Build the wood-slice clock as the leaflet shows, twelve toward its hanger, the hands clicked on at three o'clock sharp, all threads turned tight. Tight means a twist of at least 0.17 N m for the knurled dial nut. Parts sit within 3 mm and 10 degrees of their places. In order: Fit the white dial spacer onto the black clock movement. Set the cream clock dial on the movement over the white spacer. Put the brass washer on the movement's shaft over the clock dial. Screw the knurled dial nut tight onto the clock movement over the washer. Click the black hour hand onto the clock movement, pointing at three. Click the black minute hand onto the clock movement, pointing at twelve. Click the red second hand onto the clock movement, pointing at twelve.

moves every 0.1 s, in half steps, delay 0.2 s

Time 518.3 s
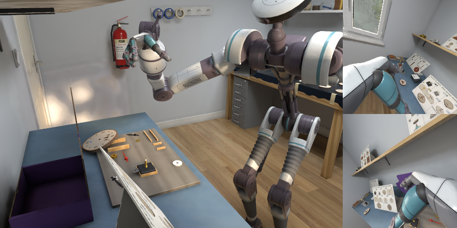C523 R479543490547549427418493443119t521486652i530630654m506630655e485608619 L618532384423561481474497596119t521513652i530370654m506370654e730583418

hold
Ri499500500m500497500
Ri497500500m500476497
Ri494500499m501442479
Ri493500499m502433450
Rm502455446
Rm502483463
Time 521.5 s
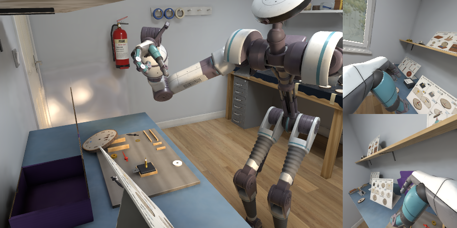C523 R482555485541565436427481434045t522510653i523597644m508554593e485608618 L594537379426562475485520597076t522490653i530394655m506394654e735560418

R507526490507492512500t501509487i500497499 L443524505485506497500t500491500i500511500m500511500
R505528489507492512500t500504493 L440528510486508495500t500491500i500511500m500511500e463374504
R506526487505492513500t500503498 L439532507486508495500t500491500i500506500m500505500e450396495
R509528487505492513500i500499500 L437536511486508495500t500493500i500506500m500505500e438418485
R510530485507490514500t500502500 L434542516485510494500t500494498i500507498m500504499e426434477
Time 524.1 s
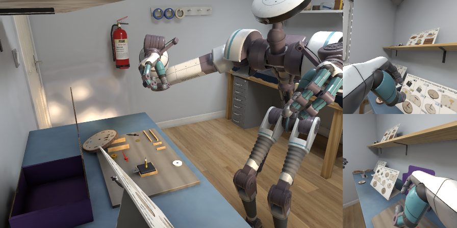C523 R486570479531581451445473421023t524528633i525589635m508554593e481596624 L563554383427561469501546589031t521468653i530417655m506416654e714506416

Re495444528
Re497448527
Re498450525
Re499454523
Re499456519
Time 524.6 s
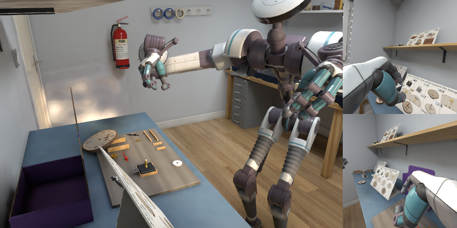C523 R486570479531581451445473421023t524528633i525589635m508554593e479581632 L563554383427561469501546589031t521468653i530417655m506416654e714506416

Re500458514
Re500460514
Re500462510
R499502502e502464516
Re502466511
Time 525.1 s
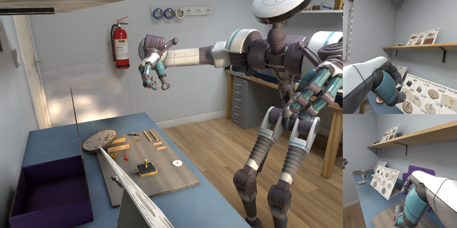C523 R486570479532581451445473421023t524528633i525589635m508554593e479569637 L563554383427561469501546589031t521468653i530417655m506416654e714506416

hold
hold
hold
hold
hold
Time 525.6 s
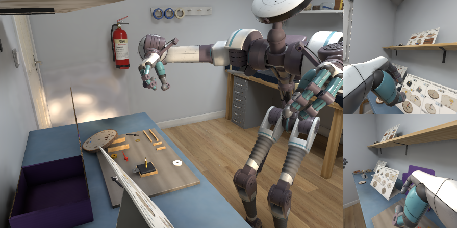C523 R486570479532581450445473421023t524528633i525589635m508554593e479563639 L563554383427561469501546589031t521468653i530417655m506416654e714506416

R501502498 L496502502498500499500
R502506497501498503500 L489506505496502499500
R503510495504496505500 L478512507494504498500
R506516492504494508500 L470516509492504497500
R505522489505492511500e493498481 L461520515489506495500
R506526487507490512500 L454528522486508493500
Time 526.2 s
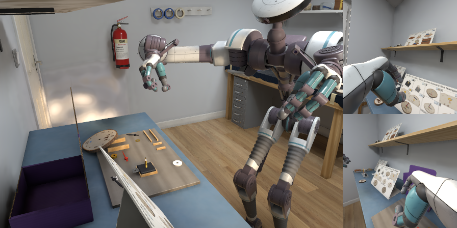C523 R487572478530582452447473420023t524528633i525589635m508554593e479563638 L560555384427561469503549587031t521468653i530417655m506416654e710505415

R509526487508490513500 L450532527484508494500
R510530485508490513500 L449534529484508494500
R508530484508488513500 L452536532484508494500e419482484
R510532485509488511500 L454538536484508494500e425502479
R509532487509488511500 L456540540486508493500e431526473
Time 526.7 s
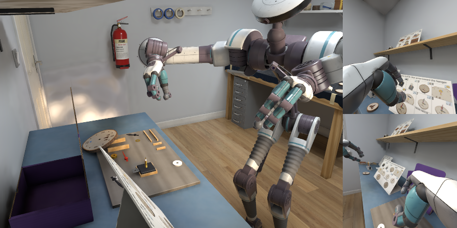C523 R489580475525589461458473413023t524528633i525589635m508554593e476564632 L548563391428560465512560579031t521468653i530417655m506416654e692500410

R510532485508488513500 L459542540486508493500e438538470
R510534485508488513500 L459544542484508494500e438538470
R510538485509488511500 L461546546484510494500e436542474
R510538485509488511500 L463548548484510492500e443552474
R510538485509488511500 L466548550484508492500e446562473
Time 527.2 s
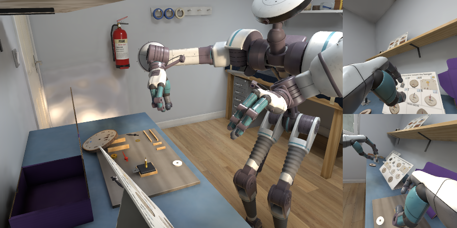C523 R491589471518594471472477407023t524528633i525589635m508554593e474566625 L536575402430560461521570568031t521468653i530417655m506416654e673505403

R510542485512488511500 L470548552486508493500e442560478
R510542485512488511500 L471548553486510493500e445562482
R510542485509488511500 L473550554486510493500e456570480
R510546485510488509500 L476550554486510493500e451564486
R510546485510488509500 L478548555486508493500e449562490
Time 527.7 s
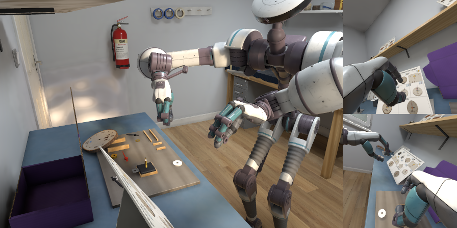C523 R494601468511598483485485402023t524528633i525589635m508554593e472568616 L528588416432559457532577556031t521468653i530417655m506416654e656520397

R509546487510488509500e495504468 L478546555486508493500e447558493
R510548485510488509500 L479550553486508493500e450566495
R508544484509488508500e496506478 L478546550486510493500e452556499
R509548487510490507500e497512472 L480546540487508494500
R507542490508492506500 L480534533489506495500
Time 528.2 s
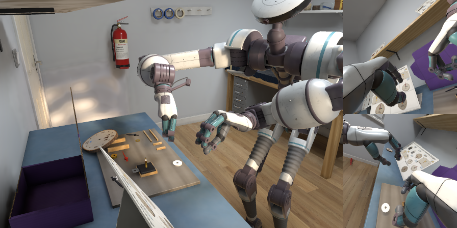C523 R496614464504600494498494400023t524528633i525589635m508554593e470571606 L522601431433558454542581542031t521468653i530417655m506416654e642537394

R506542494507494504500 L487528527493504496500e468524505
R502534497505496503500 L490516518497504498500e486524503
R502526497 L494510508e501524498
R502518497500498500500 Le509522497
R501514498
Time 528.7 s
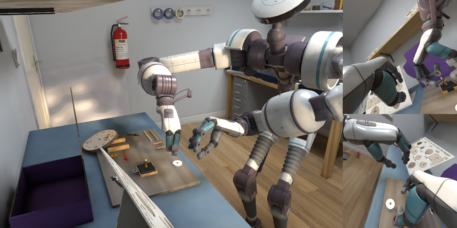C523 R497624463500600500504500400023t524528633i525589635m508554593e470574600 L518608438433557452546582534031t521468653i530417655m506416654e632545396

R500510500 L500500500498500499500
R499504502
hold
hold
hold
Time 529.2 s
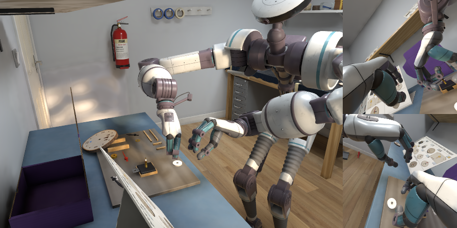C523 R497628462500600500505500400023t524528633i525589635m508554593e470576600 L517609438434557452547582533031t521468653i530417655m506416654e633548395

hold
hold
R502498501
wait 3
R501506498
R504514498
R506526499
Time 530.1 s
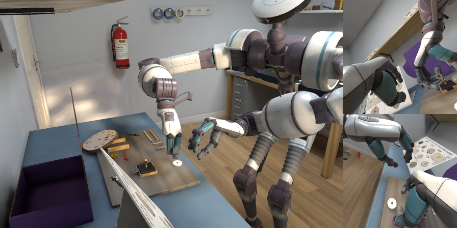C523 R498627462500600500505500400023t524528633i525589635m508554593e470576600 L517609438434557452547582533031t521468653i530417655m506416654e633548395

R508534498
R508536498
R508534498499500502500
R504528501
R502522501
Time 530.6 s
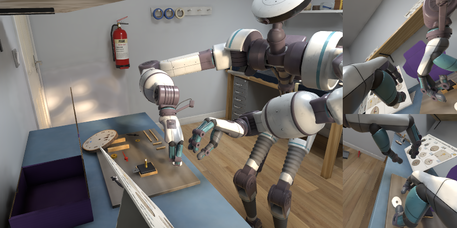C523 R499634462500600500505500400023t524528633i525589635m508554593e471579599 L517609438434557452547582533031t521468653i530417655m506416654e633548395

R500518500
R500516500
R500518500e499500497
R500518500
Ri500500502
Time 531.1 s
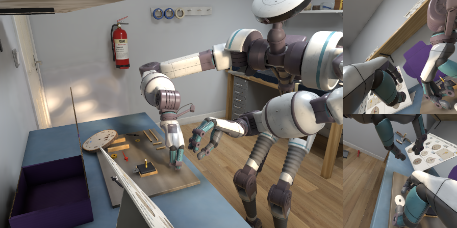C523 R500639462500600499504499400023t524528633i525589634m508554593e472582600 L517608438434557452547582533031t521468653i530417655m506416654e633548395

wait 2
R502514504i499501503
R504508505t500499501
R503502507t501499501
R503498507t501501501i500499502 L500500500
Rt500505500i500495500
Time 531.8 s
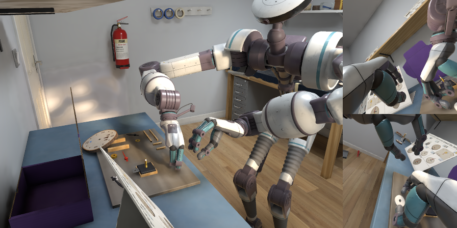C523 R500639462500600499504499400023t524528633i525588635m508554593e471581600 L517609438434557452547582533031t521468653i530417655m506416654e633548395

R502500501i501494499
R502500501t500504499i501494499
Ri501494500
Ri501495500
Rt500502500i501495500
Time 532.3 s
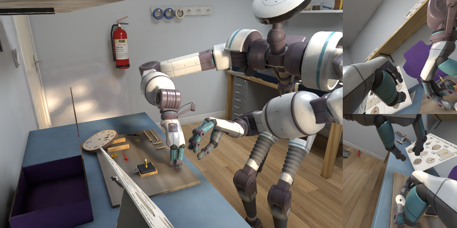C523 R500638463500600500505500400016t524532633i526583635m508554593e471581600 L517609438434557452547582533031t521468653i530417655m506416654e633548395

Rt500500499i500499499
Rt500502499i500497498m500500497
Rt500504498i500495497m500499496
Rm500500496
Rt500506498i501493497m500500496
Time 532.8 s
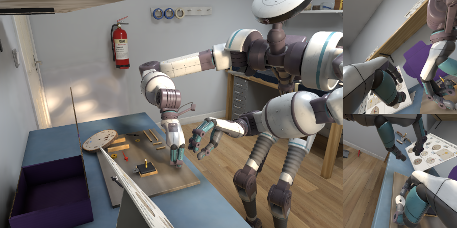C523 R500638463500600500505500400015t525532633i526580636m508554593e471581600 L517609438434557452547582533031t521468653i530417655m506416654e633548395

Rt500505498m500500496
Rm500500496
hold
Rm500500496
R500500500
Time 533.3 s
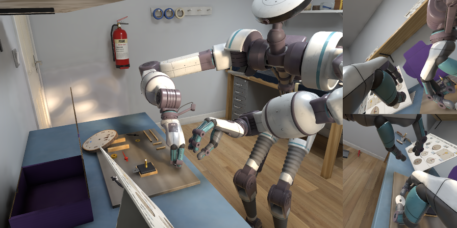C523 R500638463500600500505500400014t525533634i526581636m509554585e471581600 L517609438434557452547582533031t521468653i530417655m506416654e633548395

R500496500m500500496
R498490499
R494482498m500501498
R484468494
R472456488
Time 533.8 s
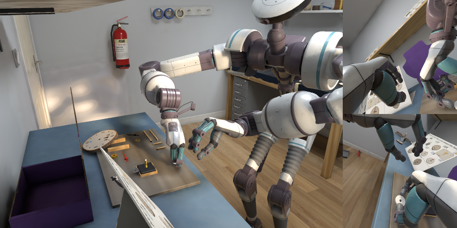C523 R500637463500600500505500400014t525533634i526581636m509554580e471580600 L517609438434557452547582533031t521468653i530417655m506416654e633548395

R453446480
R435444475e493468481
R422452469
R419466467
R428486471
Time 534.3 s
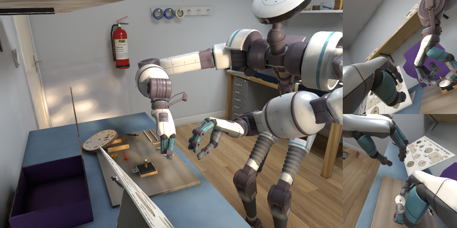C523 R490625459500600500505500400014t525533634i526581636m509555579e470574598 L517609438434557452547582533031t521468653i530417655m506416654e633548395

R441498477
R466506486
R484506494
R496506499
R498504499
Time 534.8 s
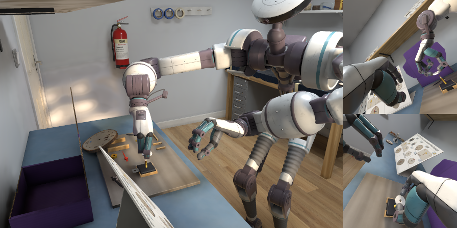C523 R473621452500600500505500400014t525533634i526581636m509555579e469573591 L517609438434557452547582533031t521468653i530417655m506416654e633548395

R500504500
hold
hold
hold
R500500500504502505500
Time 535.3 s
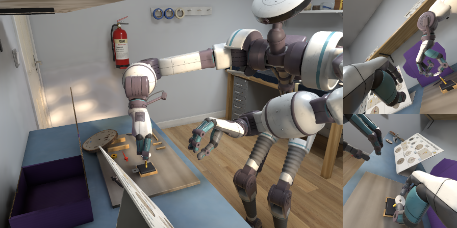C523 R472622452500600500505500400014t525533634i526581636m509555579e469574591 L517609438434557452547582533031t521468653i530417655m506416654e633548395

R498502499506502509500e498484489
R499506497509500511500 L500500500
R498510499509500511500
R500522500507500507500
R498524499
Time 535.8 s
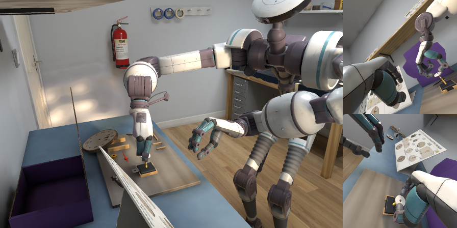C523 R472623452493600505504505400014t525533634i526581636m509555579e469572589 L517609438434557452547582533031t521468653i530417655m506416654e633548395

R500526500
R500524500
R500526500
R500528500
R500524500
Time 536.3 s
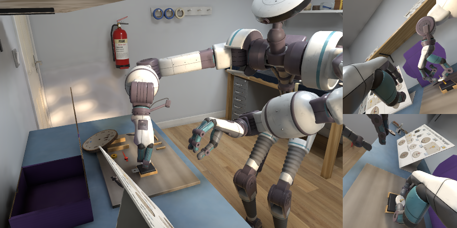C523 R472630452491599507504508400014t525533634i526581636m509555579e469574587 L517609438434557452547582533031t521468653i530417655m506416654e633548395

R500518500
R500510500
hold
hold
Rt499504498i501495499
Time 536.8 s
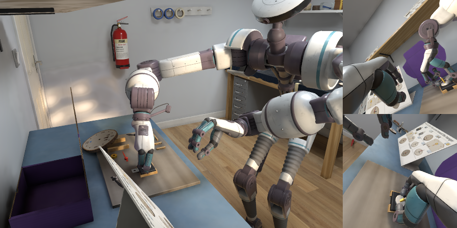C523 R472634452491599507504507400014t525533634i526580635m509555579e470576587 L517609438434557452547582533031t521468653i530417655m506416654e633548395

Rt500501499i500498499
Rt500499500i500501500
hold
Rt500499500i500502500
Rt500498500
Rt500496500i499505501
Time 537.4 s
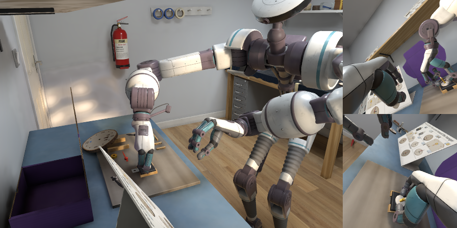C523 R472634452491599507504507400015t525532634i526581635m509555579e470576587 L517609438434557452547582533031t521468653i530417655m506416654e633548395

Rt500497500i499506501
Ri499506501
Ri499505501
hold
hold
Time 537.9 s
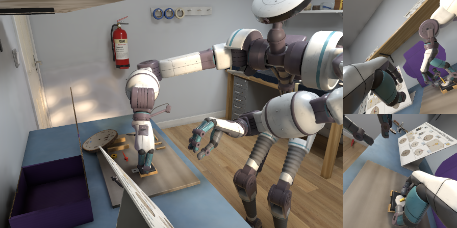C523 R472634452491599507504507400021t525528634i525585634m509555579e470576588 L517609438434557452547582533031t521468653i530417655m506416654e633548395

hold
R498500499i499502502
R497498501
R494490506500498500500
R487484513501494498500i500500501
R469474532502486494500i500499499m500499503e497482527
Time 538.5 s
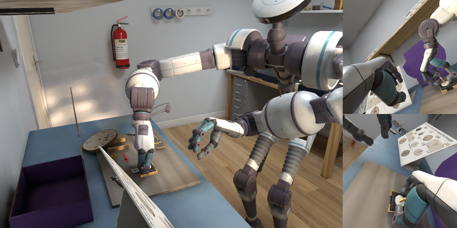C523 R472634452491599507504507400022t524528634i525588636m509555579e470576588 L517609438434557452547582533031t521468653i530417655m506416654e633548395

R449468555500478490500t500501500m500500507e497482544
R432466572499470487500m500498509e500490550
R420466583500466483500t500501499m500500508e501494544
R415468587500464483500m500500506
R415474587498464484500m500501504
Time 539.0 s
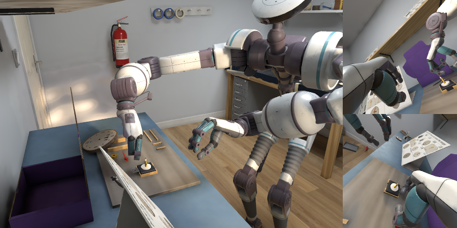C523 R459626465497600506524506403021t525529634i525587635m509554587e470573596 L517608438434557452547582533031t521468653i530417655m506416654e633548395

R415484587497462483500
R412490590497462483500e499500494
R412496590497462483500m500500501e498496482
R414498589496462485500e496500463
R416502586496464485500e496498449
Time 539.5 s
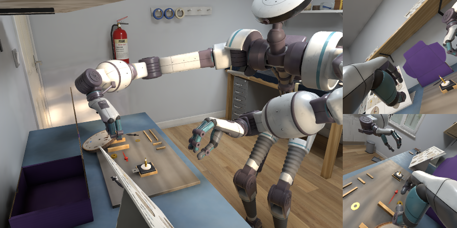C523 R437621489511599502556496417021t525530633i525587635m509554592e470574602 L517609438434557452547582533031t521468653i530417655m506416654e633548395

R423502578496468488500e494490441
R444500558498474492500
R465500537501482496500
R484500516
R497500505503498499500
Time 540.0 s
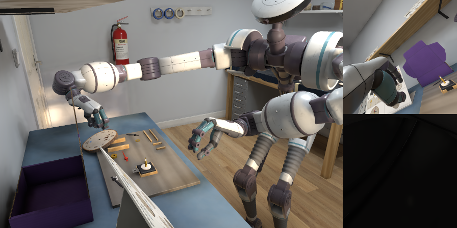C523 R418621509522598500576483437021t525530633i525587635m509554593e469573591 L517609438434557452547582533031t521468653i530417655m506416654e633548395

hold
R500500500
hold
Rt500495507i499509504m500502506
Rt500475516i500528505m498516527
Rt498451513i502549503m497557546
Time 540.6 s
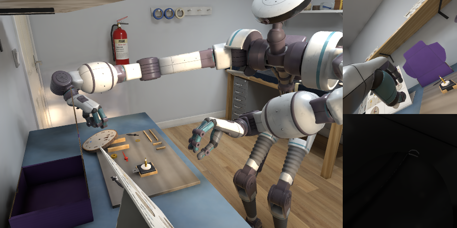C523 R417621511522597501577483438021t525530633i525587635m509554593e469572588 L517609438434557452547582533031t521468653i530417655m506416654e633548395

Rt495440495i505558493m497587534
Rt496453483i505542490m500580511
Rt498474482i504522490m501546494
Rt501491490m501523491
Rt501497496m500511495
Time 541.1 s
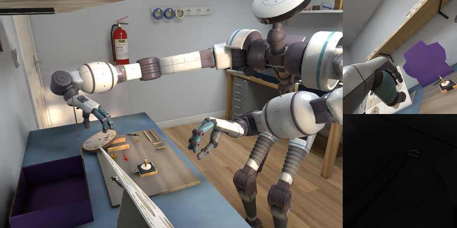C523 R417621511522597502577483438119t521465640i528653635m505637640e469572588 L517609438434557452547582533031t521468653i530417655m506416654e633548395

hold
hold
Re497486501
Re497472505
Re495468504
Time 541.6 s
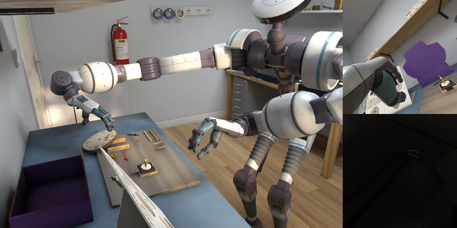C523 R417621511522597502577483438119t521456630i530660630m506660632e469572588 L517609438434557452547582533031t521468653i530417655m506416654e633548395

Re496472502
Re496470499
Re497470501
Re499470502
Re498472499
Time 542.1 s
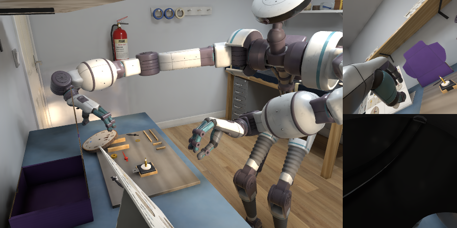C523 R417621510522597502577484438119t521456630i530660630m506660632e468564589 L517609438434557452547582533031t521468653i530417655m506416654e633548395

R500500500e499470497
Re499470494
Re498472492
R500500500e500472493
Re500470490
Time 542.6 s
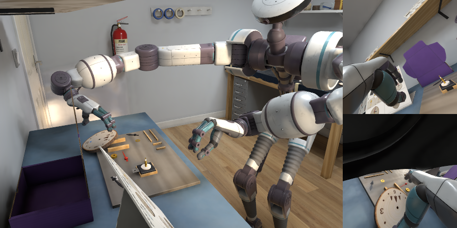C523 R417621511522598502577484438119t521456630i530660630m506660632e468556588 L517609438434557452547582533031t521468653i530417655m506416654e633548395

hold
Re499488494
hold
hold
hold
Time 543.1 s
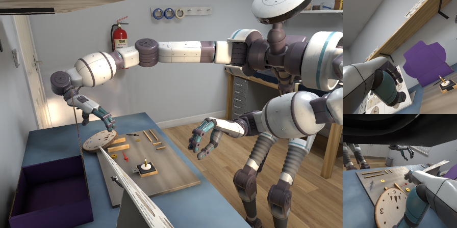C523 R417621510522597502577483438119t521456630i530660630m506660632e468550586 L517609438434557452547582533031t521468653i530417655m506416654e633548395

hold
R500506500
R500514500
R498526499e498530496
R498536496501500498500e501540491
R498542499e502542494
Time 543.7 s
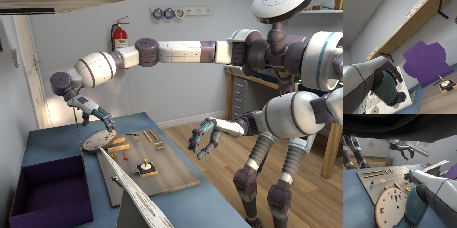C523 R417622510522598502577484438119t521456630i530660630m506660632e468551586 L517609438434557452547582533031t521468653i530417655m506416654e633548395

R499540497e500538490
R499530497e502528494
R501524498e501520496
R500516500e501514498
R500510500
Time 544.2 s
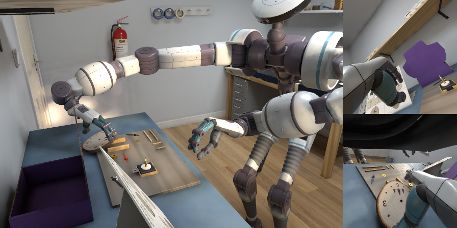C523 R417632510523597502577483438119t521456630i530660630m506660632e468561583 L517609438434557452547582533031t521468653i530417655m506416654e633548395

hold
hold
Rt500502501i500498502m500498502
Rt500506504i500495505m500495505
Rm500495505
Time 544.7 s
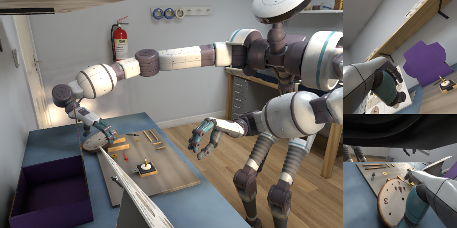C523 R417634510523597502577483438119t521456630i530660630m506660632e468563583 L517609438434557452547582533031t521468653i530417655m506416654e633548395

Rt500504506i500496505m500495505
Rt500503505i500496504m500495505
Rt500503505i500495505m500494505
Rt500504503i500494505m500494504
Rt500504502i500494504m500494504
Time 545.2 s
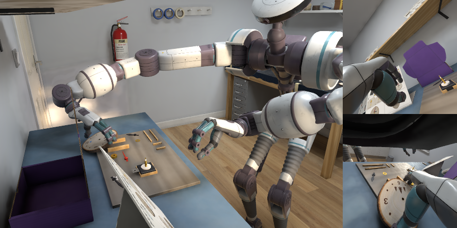C523 R417634510523597502577483438119t521463638i530653637m506652640e468563583 L517609438434557452547582533031t521468653i530417655m506416654e633548395

Ri500494504m500495504
Rt500502501i500495504m500495504
Rt500502501i500496503m500495504
Ri500495504m500495504
Rt500497498i500495503m500500499
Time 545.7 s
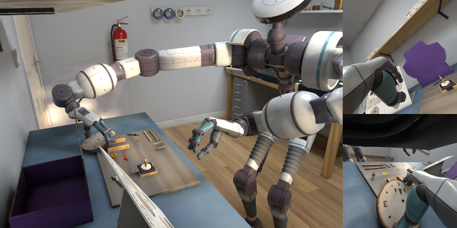C523 R417634510523597502577483438119t521468641i530644644m506644646e468563583 L517609438434557452547582533031t521468653i530417655m506416654e633548395

Rt500503501i500497501m500497500
Rt501517508i500490503m500493501
Rt502531512i499482505m500488503
Rt502533511i499479506m500487503
Rt502535510i499477507m500484504
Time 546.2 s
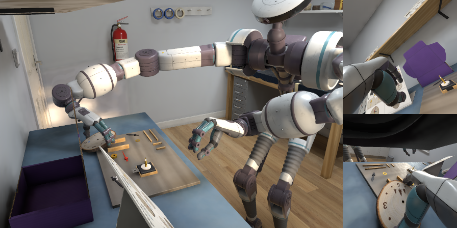C523 R416634510523597502577483438119t521470643i530640647m506641647e468563583 L517609438434557452547582533031t521468653i530417655m506416654e633548395

Rt501536509m500484504
Rt501535509i499477507
Rt500534509m500483504
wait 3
R500502500
R500500500
R500496500
R503492499t498533509i500475507
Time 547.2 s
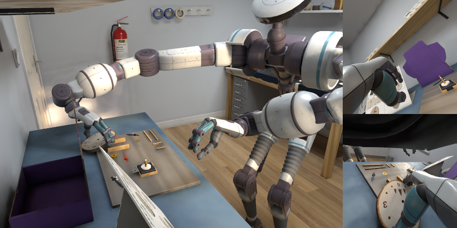C523 R416634510523597502577484438119t523473644i530640647m506641648e468563583 L517609438434557452547582533031t521468653i530417655m506416654e633548395

R507484493500498500500
R516478484499496502500
R534470467497492505500
R549466453496490507500e498474521
R561460438493486507500e501466513
